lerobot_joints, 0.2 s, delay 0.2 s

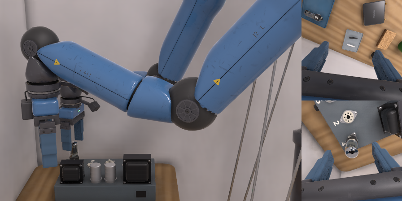R joints 42 19 75 0 -93 -11, 427 -533 137, 0 0 -100, 52 86 0, 82. L joints -33 33 81 0 -114 33, 526 -79 295, 0 0 -100, 0 100 0, 94. Torso joints 845. Base. Camera 557 770 638, -28 -92 -27, -96 29 0
{"right_j1.pos": 42.4, "right_j2.pos": 18.5, "right_j3.pos": 75.2, "right_j4.pos": 0.0, "right_j5.pos": -93.4, "right_j6.pos": -11.4, "right_grip.pos": 87, "left_j1.pos": -33.5, "left_j2.pos": 33.0, "left_j3.pos": 80.7, "left_j4.pos": 0.0, "left_j5.pos": -113.7, "left_j6.pos": 33.5, "left_grip.pos": 100, "t1.pos": 845.0, "forward.pos": 0.0, "left.pos": 0.0, "turn_left.pos": 0.0}

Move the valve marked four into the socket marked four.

{"right_j1.pos": 42.4, "right_j2.pos": 19.1, "right_j3.pos": 85.1, "right_j4.pos": 0.0, "right_j5.pos": -104.1, "right_j6.pos": -11.4, "right_grip.pos": 99, "left_j1.pos": -33.5, "left_j2.pos": 33.0, "left_j3.pos": 80.6, "left_j4.pos": 0.0, "left_j5.pos": -113.7, "left_j6.pos": 33.5, "left_grip.pos": 100, "t1.pos": 845.0, "forward.pos": 0.0, "left.pos": 0.1, "turn_left.pos": 0.0}
